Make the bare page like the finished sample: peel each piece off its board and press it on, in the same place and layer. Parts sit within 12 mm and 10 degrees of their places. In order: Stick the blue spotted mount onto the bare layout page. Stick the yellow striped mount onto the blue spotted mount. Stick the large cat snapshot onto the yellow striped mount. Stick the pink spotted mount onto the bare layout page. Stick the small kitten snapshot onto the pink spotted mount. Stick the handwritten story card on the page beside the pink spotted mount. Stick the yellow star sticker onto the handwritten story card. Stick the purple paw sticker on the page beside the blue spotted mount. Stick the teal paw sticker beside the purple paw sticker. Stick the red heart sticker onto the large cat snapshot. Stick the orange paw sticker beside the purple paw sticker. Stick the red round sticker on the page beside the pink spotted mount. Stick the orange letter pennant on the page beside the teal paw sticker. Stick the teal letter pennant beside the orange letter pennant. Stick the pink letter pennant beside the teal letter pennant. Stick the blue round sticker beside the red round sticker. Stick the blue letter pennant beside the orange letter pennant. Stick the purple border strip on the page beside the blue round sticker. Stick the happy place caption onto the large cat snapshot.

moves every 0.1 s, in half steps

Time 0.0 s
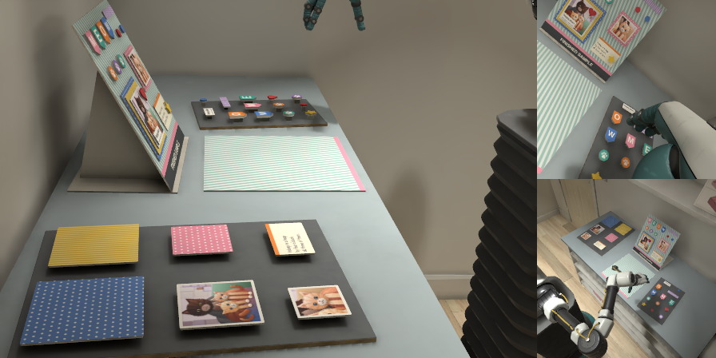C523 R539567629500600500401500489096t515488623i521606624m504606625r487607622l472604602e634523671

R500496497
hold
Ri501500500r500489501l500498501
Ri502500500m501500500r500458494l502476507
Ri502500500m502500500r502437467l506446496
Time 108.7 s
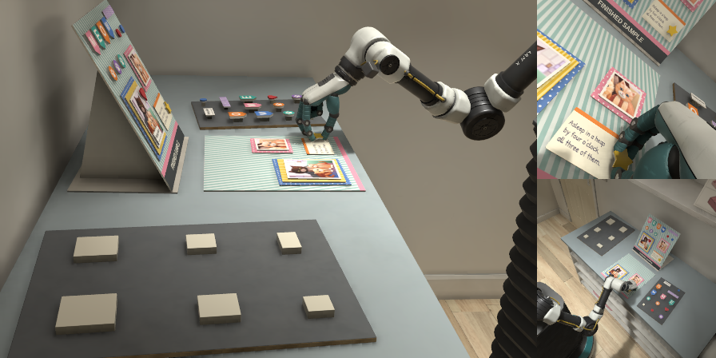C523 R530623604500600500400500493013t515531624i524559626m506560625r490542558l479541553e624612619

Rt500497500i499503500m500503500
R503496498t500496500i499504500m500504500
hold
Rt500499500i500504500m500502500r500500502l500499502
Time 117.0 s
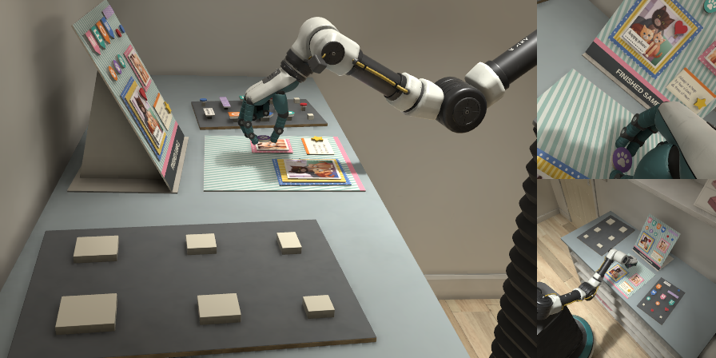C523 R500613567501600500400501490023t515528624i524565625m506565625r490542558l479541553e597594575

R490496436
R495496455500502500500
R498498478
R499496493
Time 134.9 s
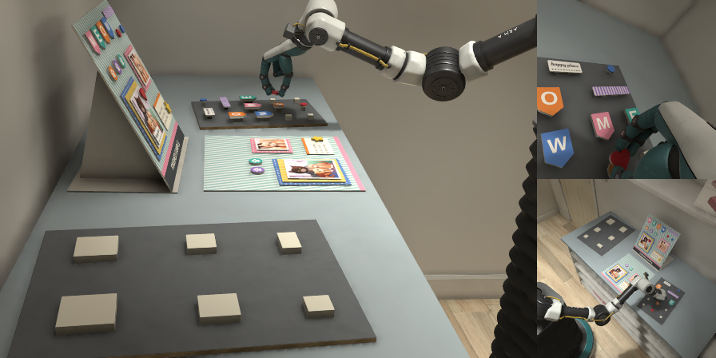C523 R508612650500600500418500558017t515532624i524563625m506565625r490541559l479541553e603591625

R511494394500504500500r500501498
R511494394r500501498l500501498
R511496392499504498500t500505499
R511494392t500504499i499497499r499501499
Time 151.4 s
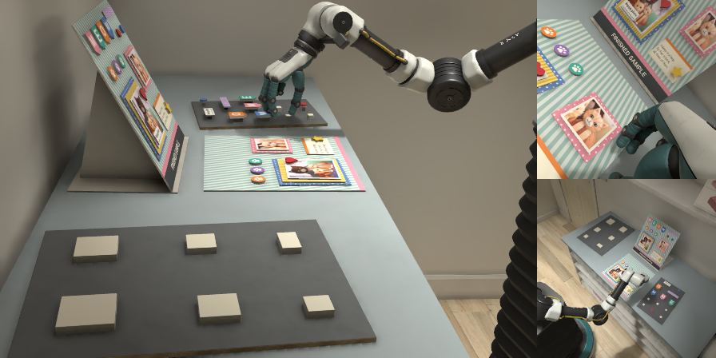C523 R512612614500600501411500455028t515525624i523568625m507568625r490540566l478539560e605596620

R534490601500484500500
R533492599499484498500
R531492600497484500500
R533492599498484501500
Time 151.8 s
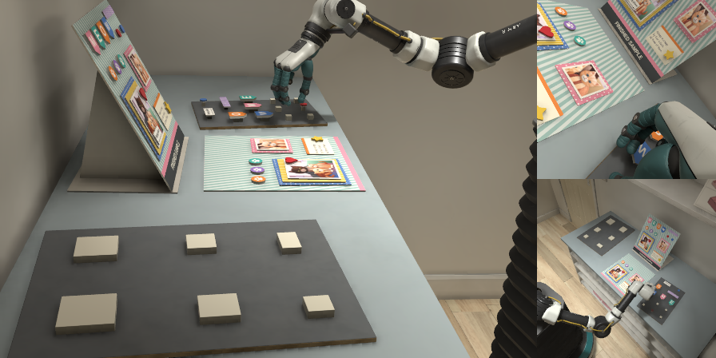C523 R518611635500600500417500445028t515525624i523568625m507568625r490540566l478539560e612587640

R534490601500484500500
R532490595500484500500
R529492584500486500500
R524492568500488500500
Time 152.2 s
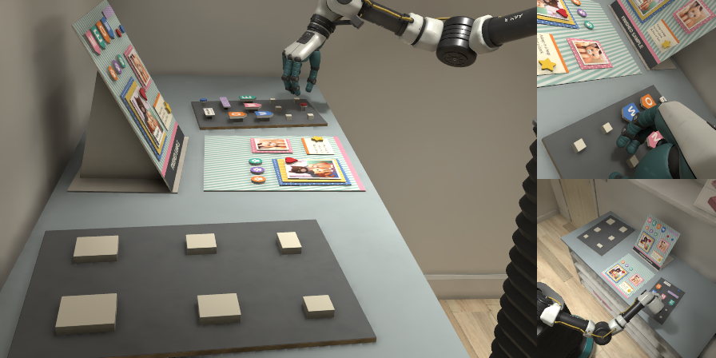C523 R524610655500600500423500436028t515525624i523568625m507568625r490540566l478539560e617577651

R517494548500492500500
R511494527
R507496509502498499500
hold
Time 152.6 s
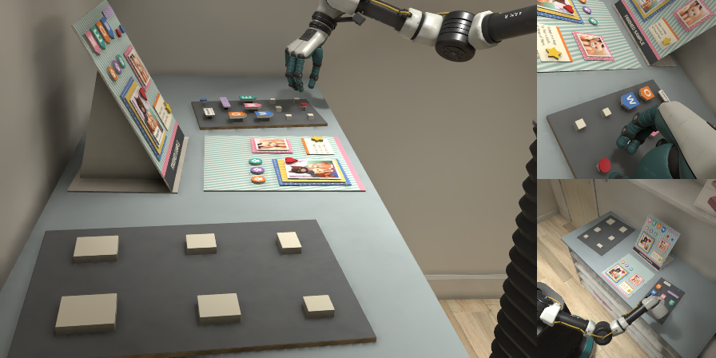C523 R525610660500600500425501434028t515525624i523568625m507568625r490540566l478539560e616574653

hold
hold
R503506498
R503520498
R503536498498500501500
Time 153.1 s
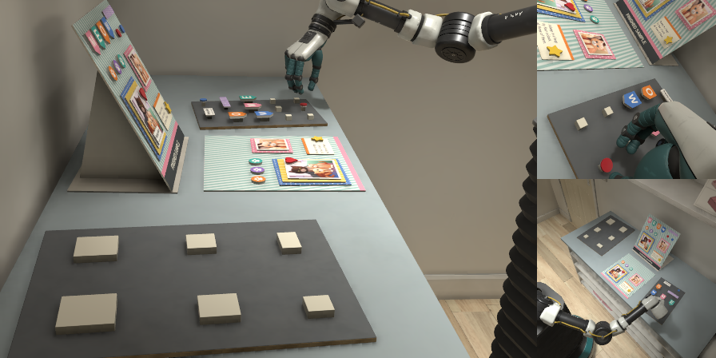C523 R525612660500600500425501434028t515525624i523568625m507568625r490540566l478539560e616575652

R503544498t500501500i500501500
R503540498t501505499i500499500m500498500r500500499l500500499
R503526498t500502500i500498500r500501500
R504512499t500504499i500499500r500500499
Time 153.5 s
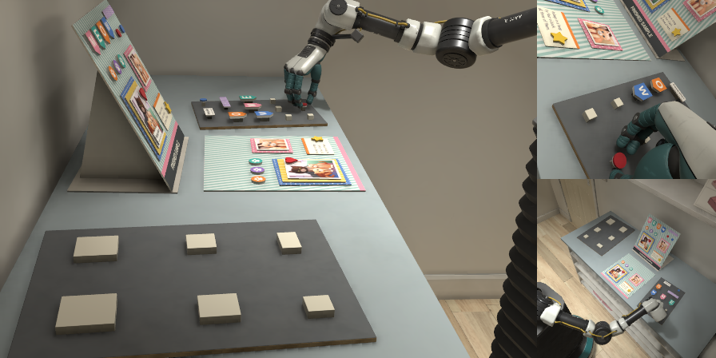C523 R525620660500600500425500434024t515528624i523567625m507567625r490540566l478539559e616578651

Rt500499500i500501500m499500500r500500501l501500500
Ri500499500m500499500
Rt500502500i500495500m500495500
Rt500504500i500494500
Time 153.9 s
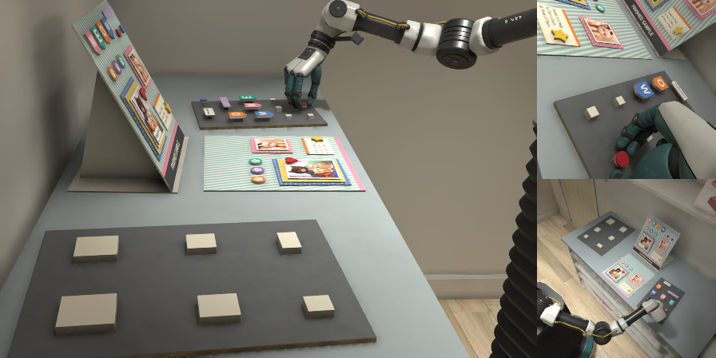C523 R525621660500600500425500434022t515528624i523566625m506565625r490540567l479539559e617578651

Rt500504499i500499499m500498499r500500498l500500499
Rt500502500i500496500m500496500r500500499l500500501
Rt500502501
Rm500496501r500500501l500500501
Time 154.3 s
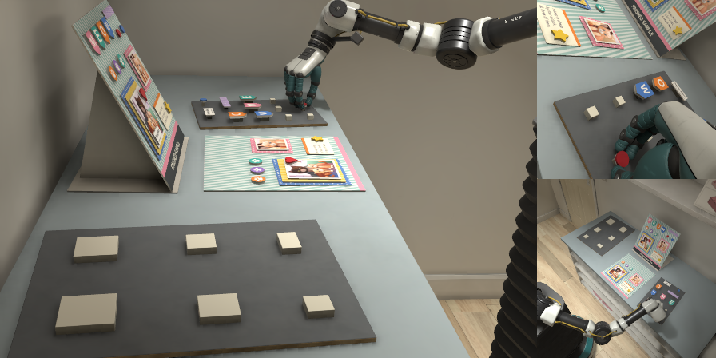C523 R525621660500600500425500434014t515532624i524561625m506560625r490540566l479539560e616578651

Rt500503500i500501500m500501500
Ri500498499m500499499l500500499
Rt500507498i499496499m500496498r500500498l500500498
Rt501507498i499495499m500495498r500500497l501500497
R503494498t501507498i499494499r500500497
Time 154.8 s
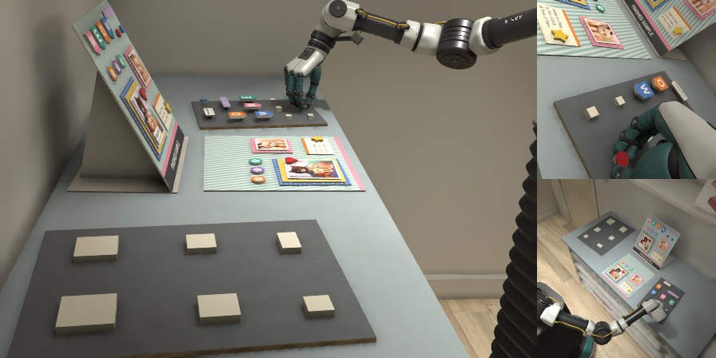C523 R525621660500600500425500434011t515534624i523560625m506560625r490540564l479539558e616578651

R503480498t501507498m500495499r500500497l501501497
R502466493r500500497
R502460473501502502500t501508498r500500497l500500498
R501462446i499496498r500500497l500500498
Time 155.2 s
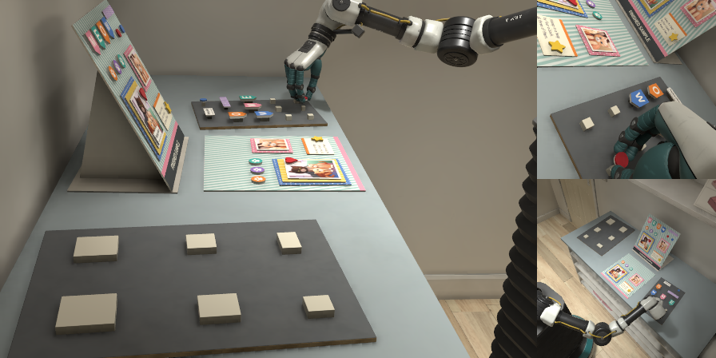C523 R525616658500600500425500434011t515533624i524559626m507559626r490540561l479540555e617577652

R498472417500504500500
R496482398m499497498r500501497l500501498
R495490391500504500500
R494492393500506500500
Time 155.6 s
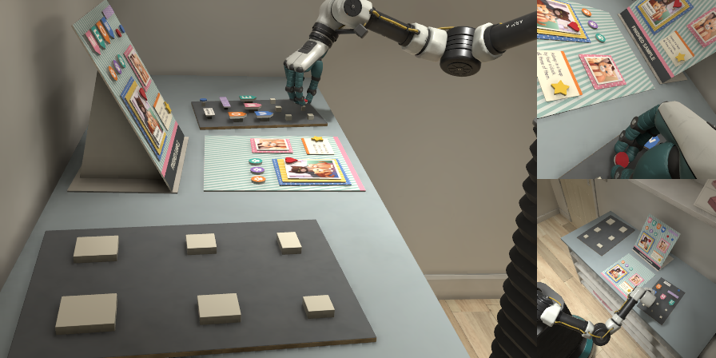C523 R524612636500600501423500436011t515533624i523560625m506558625r490541557l479541552e619582650

R495494391498506501500i500496499r499501499l500501499
R495496391498504501500
R495498391500504500500
R494496390500504500500t500508497r500501499l500501499
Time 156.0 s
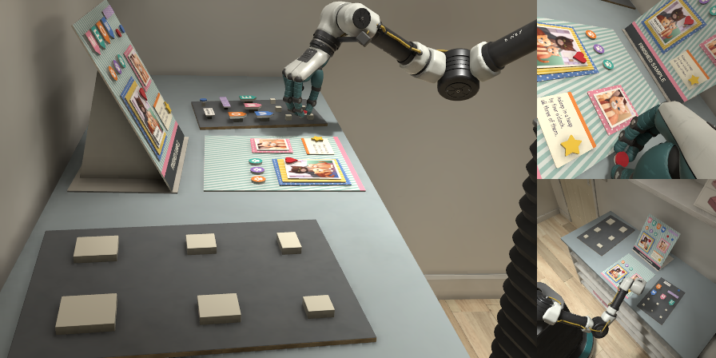C523 R522612613500600500421500439011t515534624i524560625m506559625r490542557l478541552e614594637

R494496393500506500500
R495496394
R497496403500504500500
R497496416500504500500
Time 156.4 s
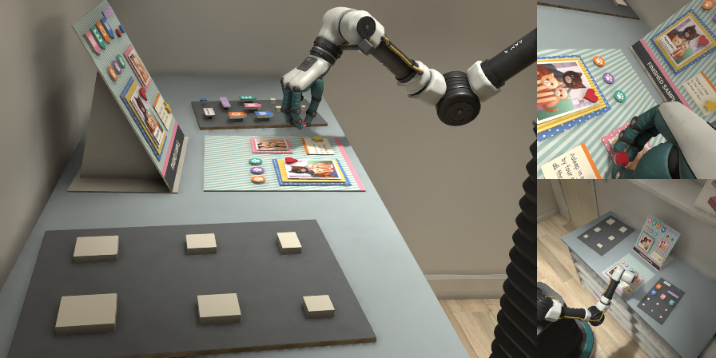C523 R521612592500600500419500442010t515534624i524560625m506559625r490542556l478542551e609602616

R497498436
R498496456500502500500
R501496479
R502496493
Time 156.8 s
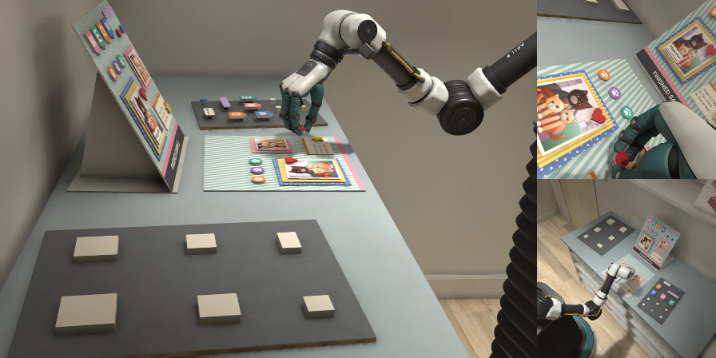C523 R520612584500600500418500443010t515534624i524560625m506559625r490542556l478542551e607604605

hold
hold
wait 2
R502498499
hold
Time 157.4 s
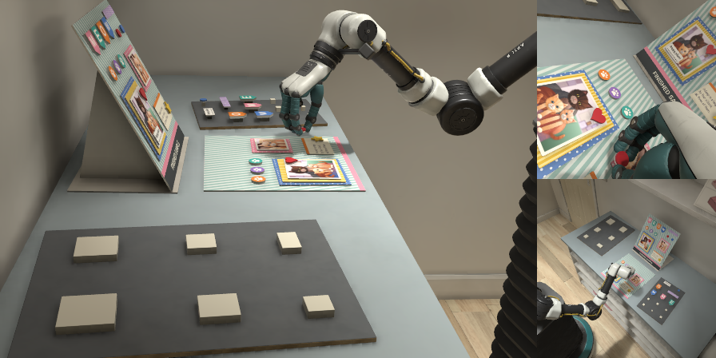C523 R520613584500600500418500443010t515534624i524560625m506559625r490542556l478542551e607604605

hold
hold
Rt501507498i498495498r500501500 B502499500
B510495500
B520490500
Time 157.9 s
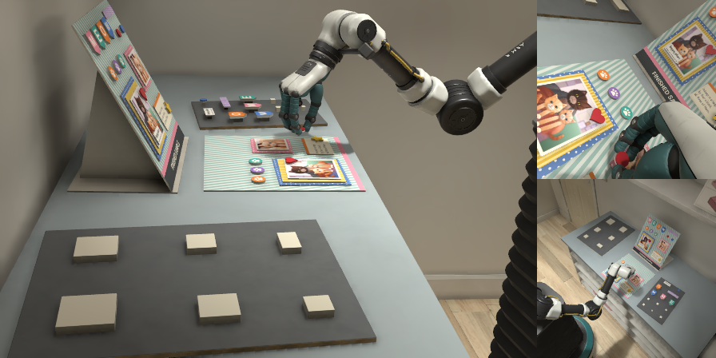C523 R520612585500600500418499443010t515534624i523560625m506559625r490543556l478542551e605604605

B529485500
B536482500
B541480500
B542479499
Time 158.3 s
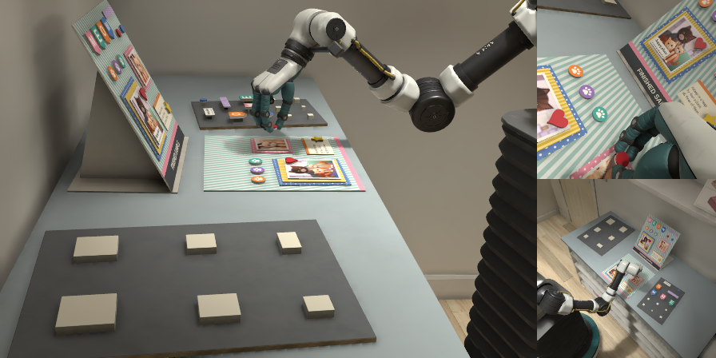C523 R503613588500600500418500443010t515534624i523560625m506559625r490543556l478542551e590604609

B540480499
B534483500
R506492498501500502500 B526487500
B516492500
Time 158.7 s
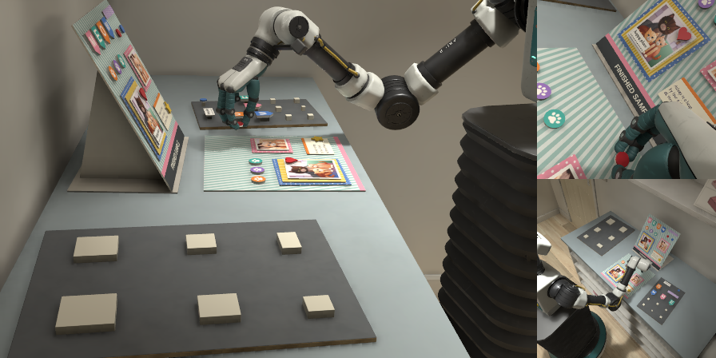C523 R486613592500600500418500443010t515534624i523560625m506559625r490543556l478542551e573604612

B506497500
hold
R506496498
hold
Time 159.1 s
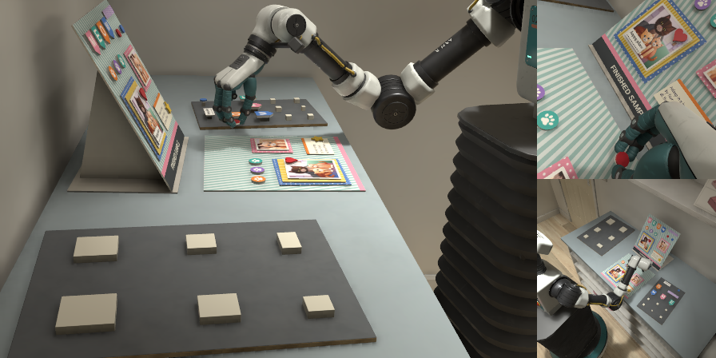C523 R486612592499600500418500443010t515534624i523560625m506559625r490543556l478542551e572605612

hold
hold
hold
hold
